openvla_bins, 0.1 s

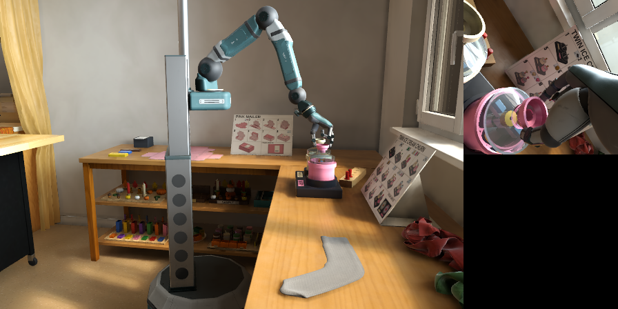R 392 -44 1560, -2 100 -4, 100 2 -9, 31, tips 15 15 124, 15 77 125, 6 45 62. Base. Camera 1224, -1 -98 -19

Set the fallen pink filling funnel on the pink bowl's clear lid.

128 128 128 128 128 128 41 127 122 129 127 135 130 128 128 128 128 128 128
